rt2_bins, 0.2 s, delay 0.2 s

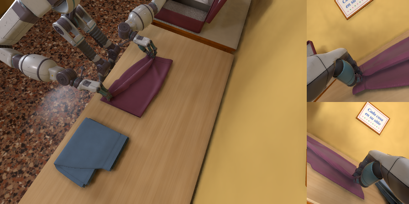R 471 -478 836, 64 1 -77, 77 -1 64, 0, tips 22 45 154, 31 64 155, 10 62 155. L 583 -58 834, 64 0 -76, -76 1 -64, 0, tips 22 -44 154, 30 -62 155, 8 -60 154. Base. Camera 852 -755 1699, -12 39 -91, 91 41 5

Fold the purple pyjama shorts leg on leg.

0 129 129 130 128 128 128 154 127 115 128 128 140 127 128 138 127 129 127 131 128 128 128 155 128 140 128 128 118 126 128 116 127 128 128 128
